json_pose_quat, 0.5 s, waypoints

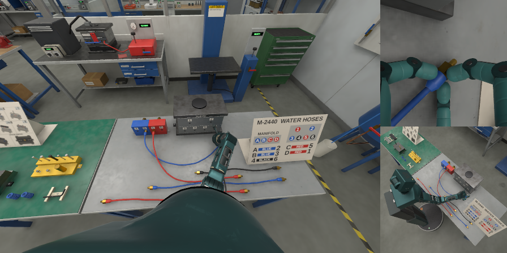R 632 -110 12, 55 -34 -77, -13 -94 32, 16, tips 0 -18 136, 12 7 134, -15 9 136. Base. Camera 104 17 767, 61 14 -78, 22 -98 0
{"arm": {"position": [0.632, -0.110, 0.012], "rotation": [0.175, 0.940, -0.016, 0.294], "gripper": 0.016, "thumb": [0.000, -0.018, 0.136], "index": [0.012, 0.007, 0.134], "middle": [-0.015, 0.009, 0.136]}, "base": [0.000, 0.000, 0.000]}

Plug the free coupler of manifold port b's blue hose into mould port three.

{"arm": {"position": [0.633, -0.110, 0.037], "rotation": [0.175, 0.939, -0.017, 0.295], "gripper": 0.000, "thumb": [0.000, -0.011, 0.132], "index": [0.008, 0.005, 0.133], "middle": [-0.005, 0.003, 0.129]}}
